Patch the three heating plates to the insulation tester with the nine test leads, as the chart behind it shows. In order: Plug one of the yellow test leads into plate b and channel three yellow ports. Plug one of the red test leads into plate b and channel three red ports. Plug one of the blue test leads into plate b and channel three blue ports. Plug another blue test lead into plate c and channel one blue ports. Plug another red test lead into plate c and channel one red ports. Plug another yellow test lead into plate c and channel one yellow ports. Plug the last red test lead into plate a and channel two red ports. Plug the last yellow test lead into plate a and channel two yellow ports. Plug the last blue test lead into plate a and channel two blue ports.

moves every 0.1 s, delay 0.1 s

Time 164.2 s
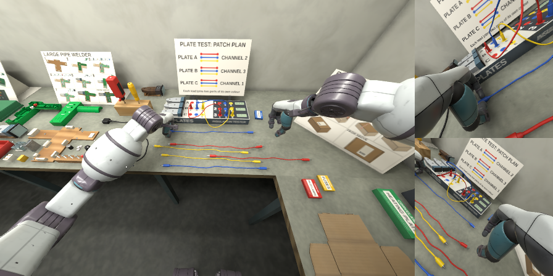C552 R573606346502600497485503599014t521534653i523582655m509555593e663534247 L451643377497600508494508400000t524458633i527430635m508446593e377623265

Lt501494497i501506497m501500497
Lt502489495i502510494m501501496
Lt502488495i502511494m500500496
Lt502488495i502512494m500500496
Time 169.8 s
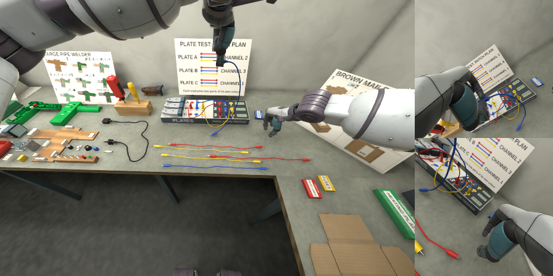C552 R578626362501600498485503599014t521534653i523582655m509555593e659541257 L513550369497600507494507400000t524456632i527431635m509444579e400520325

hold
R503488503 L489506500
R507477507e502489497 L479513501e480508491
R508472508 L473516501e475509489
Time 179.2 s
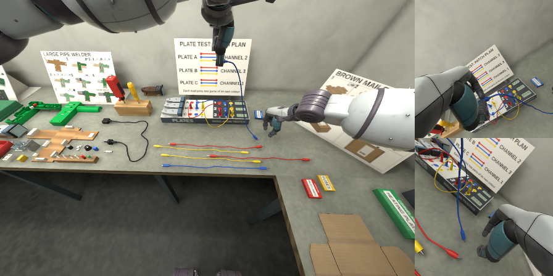C552 R577626362501600498485503599014t521534653i523582655m509555593e659540257 L513550368497600507494507400000t524456633i527432635m509444579e398513324

R500500501
hold
hold
hold
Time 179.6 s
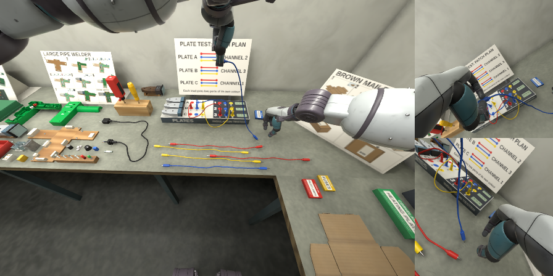C552 R577626362501600498485503599014t521534653i523582655m509555593e659540257 L513550368497600507494507400000t524456633i527432635m509444579e398513324

R494503499499505498500
R488506497499509495500
R481509496499513493500
R479510497499515492500
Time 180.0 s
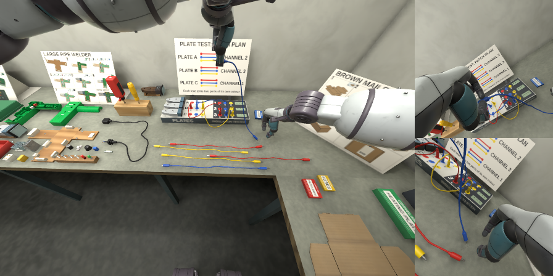C552 R574628361506600496496504600014t521534653i523582655m509555593e656542263 L513550369497600507494507400000t524456633i527432635m509444579e398513324

R478510497499515493500e478505535
R479510498499513493500e477502535
R480510499499509495500e480503529
R482511500499505497500
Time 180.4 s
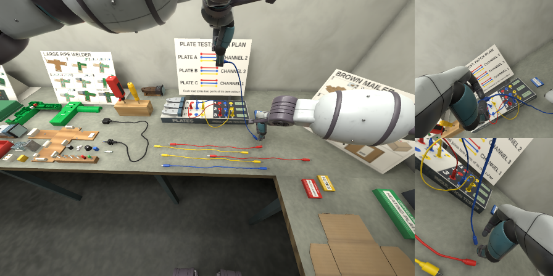C552 R566632361513599493514506599014t521534653i523582655m509555593e648544276 L513550369497600507494507400000t524456633i527432635m509444579e398513324

R489508500
hold
hold
hold
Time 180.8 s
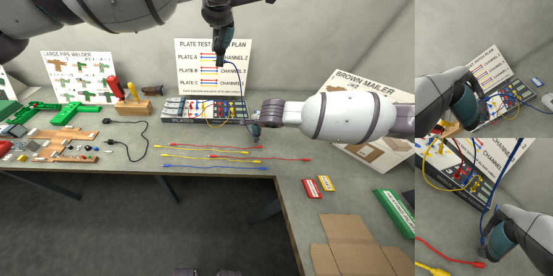C552 R563634361514599492516506599014t521534653i523582655m509555593e646545279 L513550369497600507494507400000t524456633i527432635m509444579e398513324

hold
hold
R499500501t500504500i501495500
R499499501t500505500i501493500
R499499501t500505500i501493500
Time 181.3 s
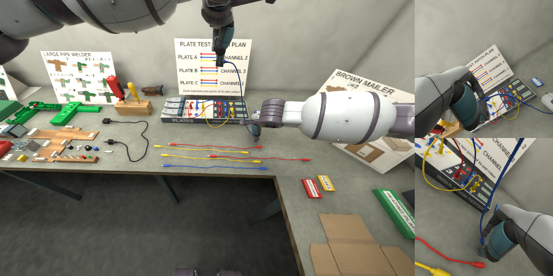C552 R563634361514599492515506599010t521536653i523578655m509555593e646545280 L513550369497600507494507400000t524456633i527432635m509444579e398513324

Rt500505500i501493500
Rt500504500i501494500
Rt500504500i501493500
Rt500504500i501493500
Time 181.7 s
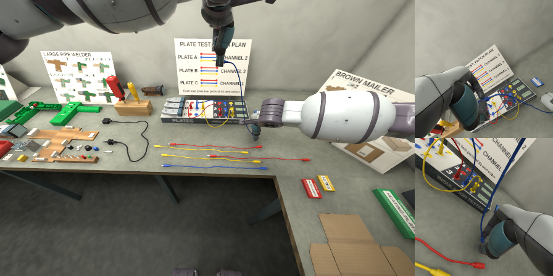C552 R563634361514599492515506599001t522541653i524571656m509555593e646545280 L513550369497600507494507400000t524456633i528432635m509444579e398513324

Rt500503499i500495498
Rt501509497i501490496m500500497
Rt502516495i503486494m500499496
Rt502517494i503485494m500500496
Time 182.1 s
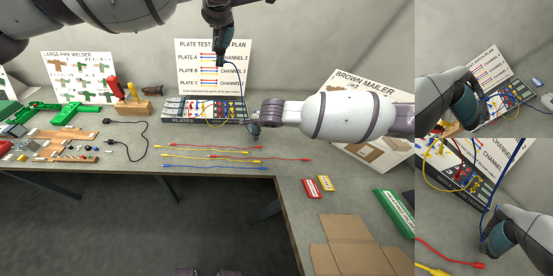C552 R563634361514599492515506599000t521542653i525568655m509555590e646545280 L513550369497600507494507400000t524456633i527432635m509444579e398513324

Rt502518495i503484494m500500496
Rt502517495i502484494m500500496
Rm500500496
R500497500m500500496 L497504500
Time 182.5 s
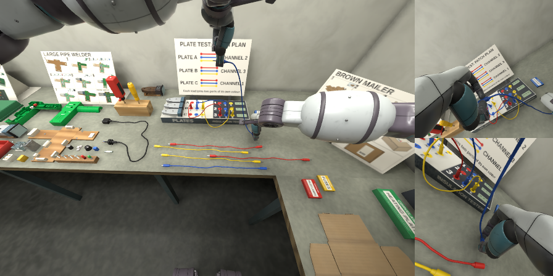C552 R563634361514599492516506599000t521543653i525569655m509554585e646545280 L513550369497600507494507400000t524456633i527432635m509444579e398513324

R500488500 L488515498
R499478500t503516495m500500496 L478528496e476513491
R497470500 L469538495
R494467500500499501500 L465542495
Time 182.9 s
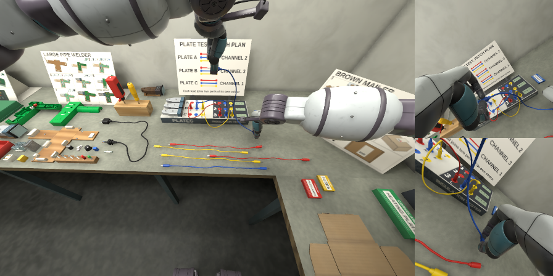C552 R562627361513599492516506599000t521543653i525569655m509555580e646542279 L505560368497600507494507400000t524456633i528432635m509444579e390519321

R489470499500499504500m500501498 L464546494
R483474499500498507500e501490499 L465545494e466525481
R478479498499498509500 L466546494e466522479
R475482497499497509500 L465545494e469521478
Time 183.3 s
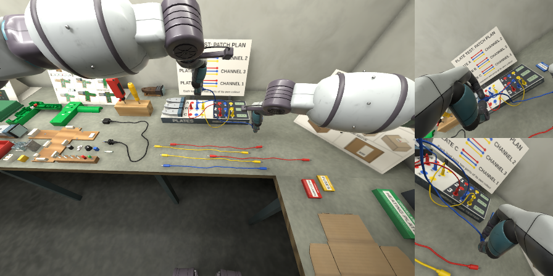C552 R556616361506600493513507599000t521543653i525569655m509556578e647538278 L491578366497600507493507400000t524456633i528432635m509444579e376529314

R473484497500497510500 L464545494
R472484498500497510500 L464544494
R472485497500497511500 L464545494
R472485497500497511500 L465545494e473520473
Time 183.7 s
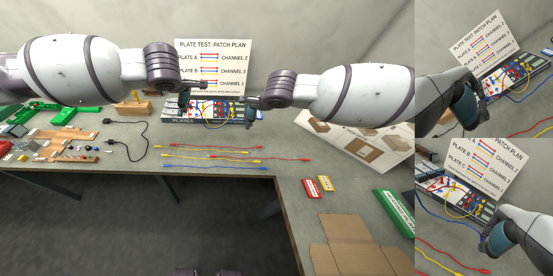C552 R544609360493599493507508599000t521543653i525569655m509556578e647538279 L477596364497600507494507400000t524456633i528432635m509444579e364539304

R473486497500497511500e499499502 L465545494e474517472
R473485497500497511500e498498503 L465545494e475516471
R473485497500497511500 L464545494e477515471
R472485497499497511500 L464545494
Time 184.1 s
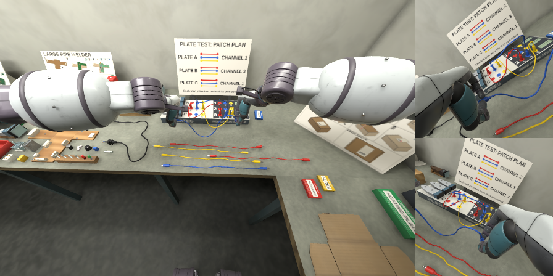C552 R533603359478597493502508600000t521543653i525569655m509556578e646538280 L463614362497600507493507400000t524456633i527432635m509444579e353545293

R473485498499497511500t504516495 L464545494
R473486498500497511500 L466544494
R474486498500497510500 L470543495
R475487497500497510500e496501505 L478539496e492510485
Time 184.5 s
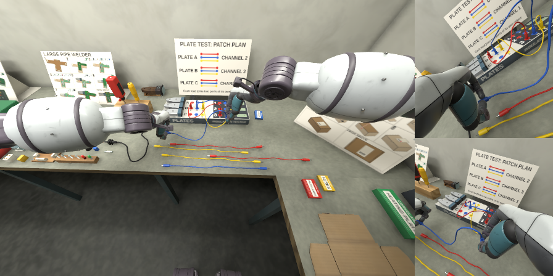C552 R520596358464593491496508600000t522543653i525569655m509556578e644539282 L448634360497600507494507400000t524456633i528432635m509444579e346552283

R479489498500498509500 L488534498e497508494
R484492499500498507500 L496525500
R492495500 L500514500
hold
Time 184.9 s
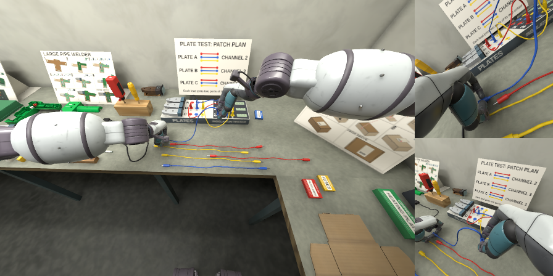C552 R514593358457590491493507599000t522543653i525569655m509556578e643539284 L446642359497600507494507400000t524456633i528432635m509444579e346554281

L500500500t502487494i503513493
hold
hold
hold
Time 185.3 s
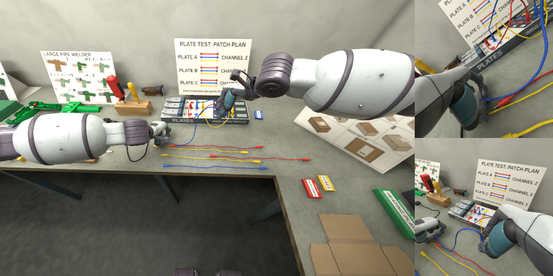C552 R514593358457590491493507600000t522543653i525569655m509556578e643539284 L446642360497600507494507400000t523455633i535434635m509444579e346554281

hold
L501500500
hold
hold
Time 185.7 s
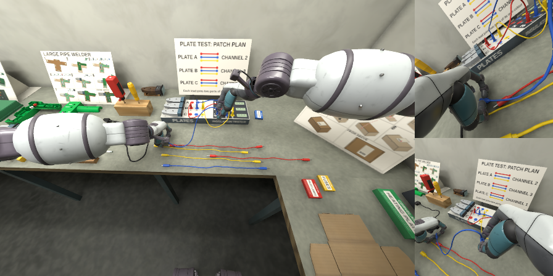C552 R514593358457590491493507600000t522543653i525569655m509556578e643539284 L446642360497600507494507400000t522455632i536434635m509444579e346555281

L500500501
hold
hold
hold
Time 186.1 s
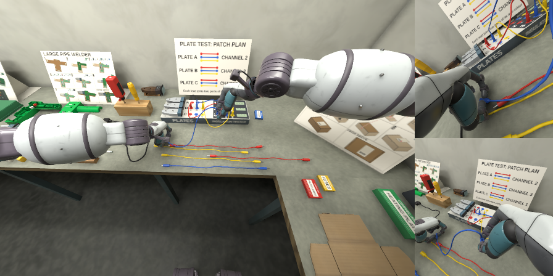C552 R514593358457590491493507600000t522543653i525569655m509556578e643539284 L446642360497600507494507400000t522455632i536434635m509444579e346555281

Lt502491496i494510494
Rt505517495i502484494 Lt501497499i498502499
Lt501500500i502500500
Lt501500500
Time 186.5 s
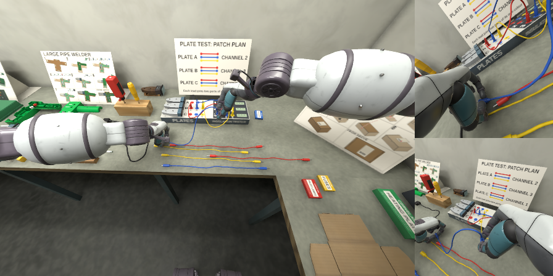C552 R514593358457590491493507600000t523543653i525569655m509556578e643539284 L446642360497600507494507400000t522456633i534432636m509444579e346555281

Lt500501500i501500499
Lt500501500i501500499
Lt501504500i500494500m500501505
Lt502508501i494489500m500502509
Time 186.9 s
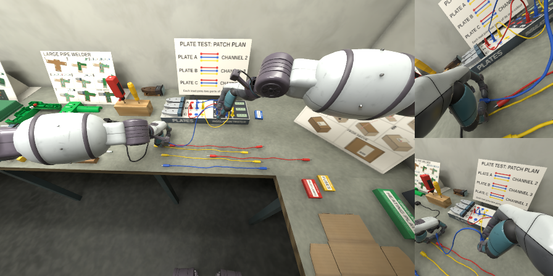C552 R514593358457590491493507600000t523543653i525569655m509556578e643539284 L446642360497600507494507400000t522458633i536430635m509445580e346554281

Lt502509500i493489500m500502509
Lt502506501i494495500m500500507
Rt502517494 Lt501503500i496499500m500499505
hold
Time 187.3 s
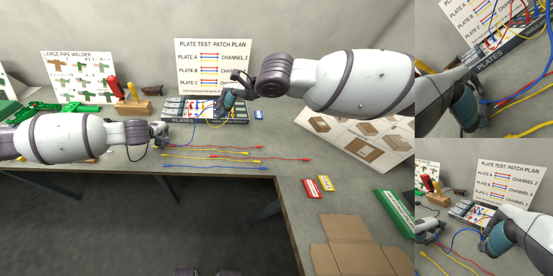C552 R514593358457590491493507600000t523543653i525569655m509556578e643539284 L446642360497600507494507400012t525466634i528420635m509446591e346554281

L498497500i498500500m500500502
L490485500
L481473500t500499500
R500500499 L478469500t500498500
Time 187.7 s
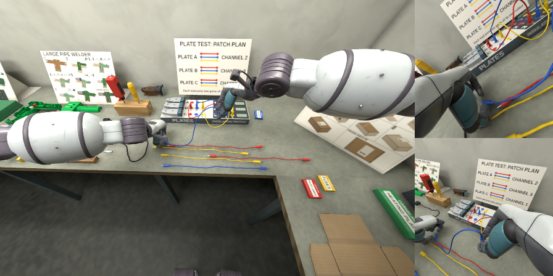C552 R514593358457590490493507599000t523543653i525569655m509556578e643539283 L443637360497600507494507400012t525466633i526421635m509446592e343552277

L481473500t500497500
L489484501e494489491
hold
hold
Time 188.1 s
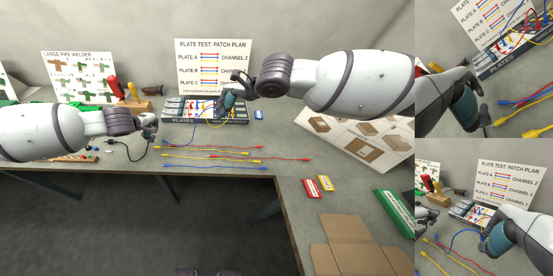C552 R514593358457590491493507600000t523543653i525569655m509556578e643540284 L438629360497600507494507400010t525463633i526421635m509446592e340548273

hold
hold
hold
Lt500501502i499498503
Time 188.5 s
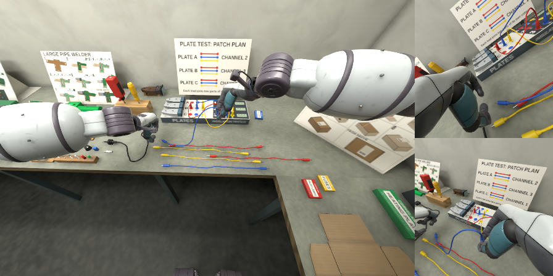C552 R514593358457590491493507600000t523543653i525569655m509556578e643540284 L438630360497600507494507400010t525463633i526421635m509446592e340548273

L500500500t500510511i497487513
Lt500528519i495468518
Lt498541516i497458512
Lt498536507i499467503
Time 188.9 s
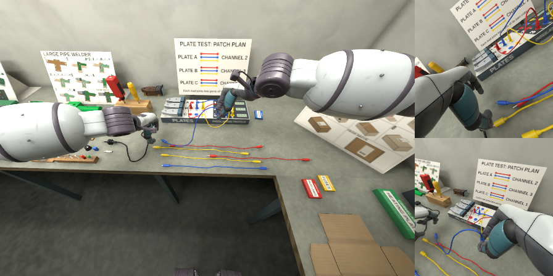C552 R514593358457590491493507600000t523543653i525569655m509556578e643539284 L438630360497600507494507400055t524491653i521387654m509446592e340548273

Lt498521499
Lt498509498
Lt499504499
hold
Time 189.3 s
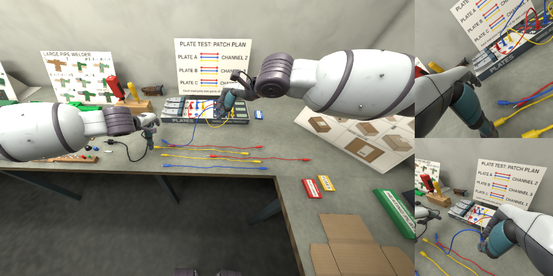C552 R514593358457590491493507600000t523543653i525569655m509556578e643540284 L438630360497600507494507400085t521513652i521371653m509446592e340548273

hold
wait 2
R497497501 L499499501500501500500t500498501i500508502
R494493502 L498499501499502500500t500495501i500512502
R490489503 L497499502499502500500t500492501i500513501
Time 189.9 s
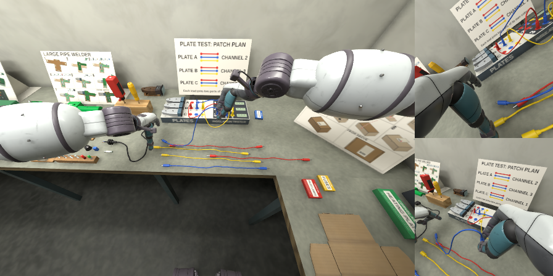C552 R513593358457590491493507600000t522543653i525569655m509556578e642539285 L437629360497600507493507400081t522512652i522376654m509446592e339547273

R489488503 L497499502499502500500t500490501i500511500
R488486503 L498498502499502500500t500490500i500510500
R487485503 L497498502499503500500t500490500i500510500
R486484503 L497498502499503500500t500490500i500510500
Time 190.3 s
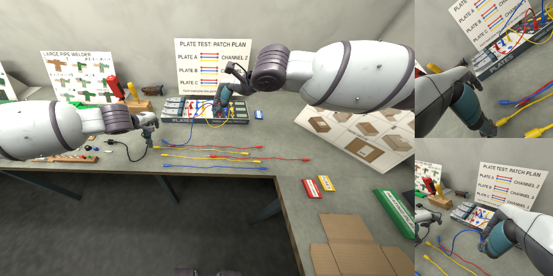C552 R508587359457590491493507600000t522543653i525569655m509556578e639537288 L436629361497600506489505401058t522498653i522393655m509446592e339547272

R485485503 L496499502498503499500t500489500i500510500
R486484504e488488511 L497498502498503499500t500489500i500511500
R486484504 L496498503498503500500t499490500i500511500
R486484504 L497497503499504500500t500490500i501511500
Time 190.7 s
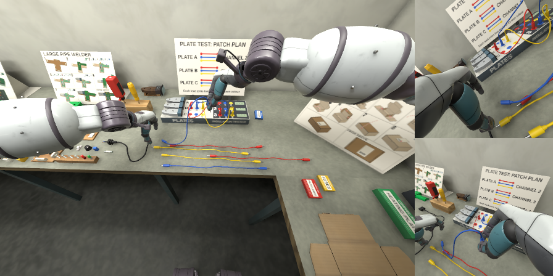C552 R503581361457590491493507599000t522543653i525569655m509556578e635533293 L435628362498600503485503401040t522486653i522405655m509446592e339546271

R486485503t502516495 L496498502499504500500t500490500i501511500
R485483504 L496498502499503499500t500490500i501505500
R485483504 L497498502498503499500t500490500i501504500
R485485503 L497498502498503500500t500501500i500502500
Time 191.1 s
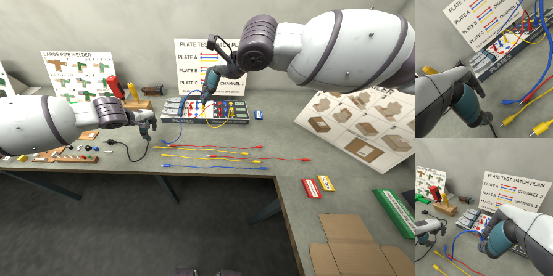C552 R497575362457590491493507599000t522543653i525569655m509556578e630531297 L434628363498600502481502402023t521474653i523416655m509446592e338545270

R486485503 L497498503499503500500t501496499i501508499m500500499
R487485504 L497499502499502500500t500498500i500501500m500500501
R487484504e489490508 L498499502499502500500t500495500m500500501
R488486503e489488507 L498499501499502500500t499499500
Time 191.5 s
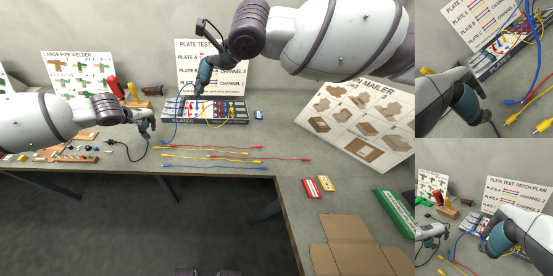C552 R492569364457590490493507599000t522543653i525569655m509556578e625527301 L433627364498600500477500403017t522470653i523420655m509446593e338544270

R488488502 L498499501499502499500t500492498i501507498m500500498
R490489502 L498498502499502499500t500498500i500499500m499500500
R492491502 L498499501499502500500
R493492502 L498499502499502500500i499495501m500500501
